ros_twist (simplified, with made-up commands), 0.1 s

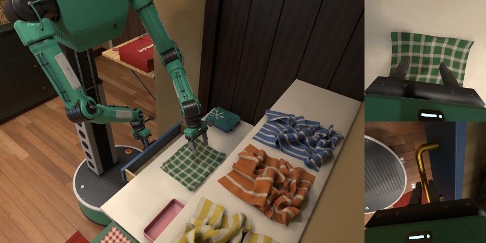R 296 57 701, 37 0 -93, 93 0 37, 17. L 619 106 880, 37 -2 -93, -8 -100 -1, 70. Base. Camera 1086 -656 1812, -46 60 -66, 78 62 3

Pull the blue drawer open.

right_twist: {linear: {x: -0.119, y: -0.003, z: 0.004}, angular: {x: 0.00, y: 0.15, z: 0.00}}
right_gripper: {position: 0.016}
left_twist: {linear: {x: 0.000, y: 0.000, z: 0.000}, angular: {x: 0.00, y: 0.00, z: 0.00}}
left_gripper: {position: 0.070}
cmd_vel: {linear: {x: 0.000, y: 0.000}, angular: {z: 0.00}}
